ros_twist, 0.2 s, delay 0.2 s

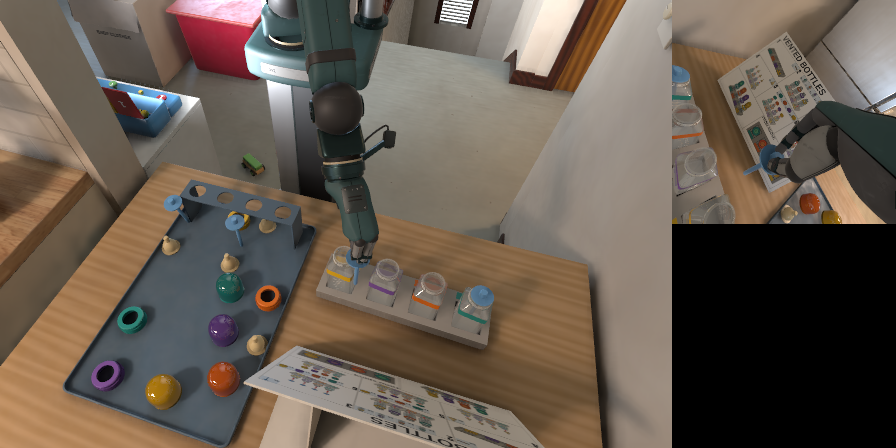R 609 275 237, 3 2 -100, 90 42 3, 2, tips 15 35 124, 16 58 126, 7 45 62. Base. Camera 983 313 812, -59 -12 -80, -23 97 2

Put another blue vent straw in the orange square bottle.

twist: {linear: {x: -0.063, y: 0.218, z: 0.042}, angular: {x: 0.00, y: 0.03, z: 0.35}}
gripper: {position: 0.000}
thumb: {thumb_x: 0.000, thumb_y: 0.000, thumb_z: 0.000}
index: {index_x: 0.000, index_y: 0.000, index_z: 0.000}
middle: {middle_x: 0.000, middle_y: 0.000, middle_z: 0.000}
cmd_vel: {linear: {x: 0.000, y: 0.000}, angular: {z: 0.00}}
